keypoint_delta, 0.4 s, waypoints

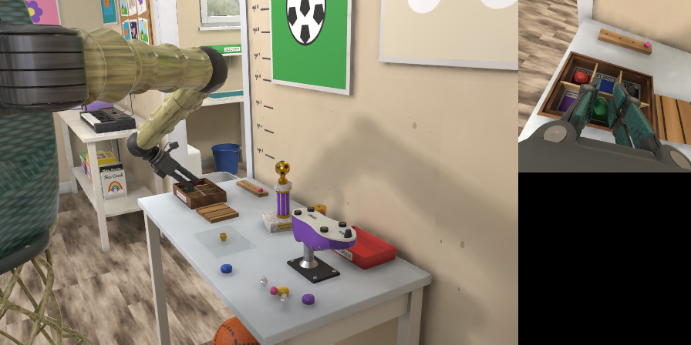R -267 516 1603, 63 70 34, 47 0 -88, 24. Base. Camera 1344, -1 29 96, 100 3 0

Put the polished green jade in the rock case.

R500509500512500480489500522 B500500500
